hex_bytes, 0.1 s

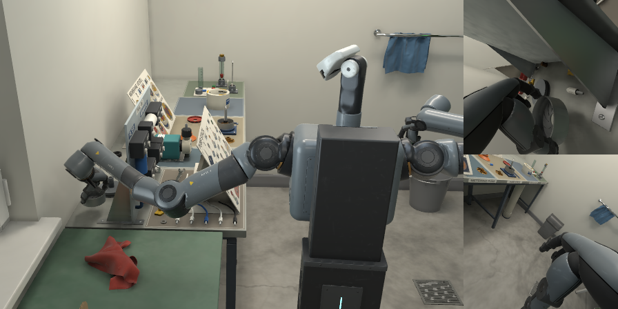R 640 732 1680, 0 100 -1, -14 1 99, 71, tips 17 -13 122, 29 105 123, 6 44 75, -13 40 67. L -476 869 1582, -35 90 25, -45 7 -89, 51, tips 16 -2 124, 28 -95 125, 6 -44 64, -13 -42 57. Base. Camera 949, 1 41 91, 100 -1 0

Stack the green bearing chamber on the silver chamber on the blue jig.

8008008008008008004358008008008008008008008008008008008007EA86A7488008008009FD800800800800800800800800800800800800800800800
